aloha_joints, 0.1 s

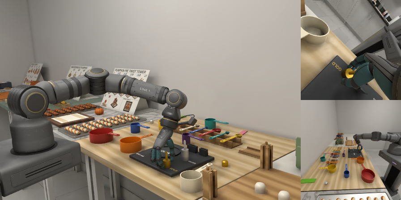R joints 5 81 -73 76 55 89 122, 341 -341 34, 20 -6 -98, -93 30 -21, 32, tips 13 17 105, 17 62 106, 3 62 106. Torso joints 593. Base. Camera -470 -929 444, 77 61 -19, 61 -79 -6
[0.096, 1.413, -1.282, 1.335, 0.967, 1.559, 2.121, 0.40, 0.013, 0.017, 0.105, 0.017, 0.062, 0.106, 0.003, 0.062, 0.106, 0.593, 0.000, 0.000, 0.000]

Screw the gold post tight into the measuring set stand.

[-0.050, 1.387, -1.293, 1.516, 0.911, 1.295, 1.587, 0.40, 0.013, 0.016, 0.105, 0.017, 0.062, 0.106, 0.003, 0.061, 0.106, 0.594, 0.000, 0.000, 0.000]
